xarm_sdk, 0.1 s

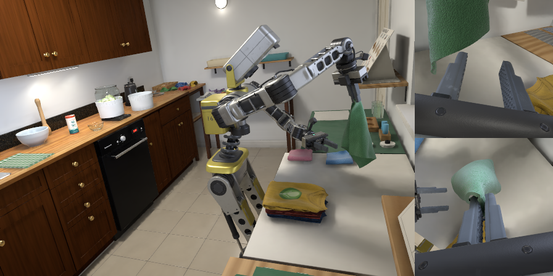R 538 -101 1197, 24 16 -96, 81 -57 11, 5. L 442 -47 976, 69 -72 -7, -72 -69 -1, 40. Base. Camera 491 -1386 1501, -40 86 -31, 92 37 -14
right.set_servo_cartesian([538.2, -100.8, 1196.7, 173.7, -15.7, 56.7])
right.set_gripper_position(40)
left.set_servo_cartesian([441.8, -46.6, 976.0, -169.5, -85.9, -56.5])
left.set_gripper_position(311)
base.move(0.0, 0.0, 0.0)

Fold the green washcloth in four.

right.set_servo_cartesian([538.1, -100.9, 1196.8, 173.7, -15.7, 56.7])
right.set_gripper_position(52)
left.set_servo_cartesian([441.1, -52.1, 973.8, -165.2, -87.2, -58.3])
base.move(0.1, 0.0, 0.0)
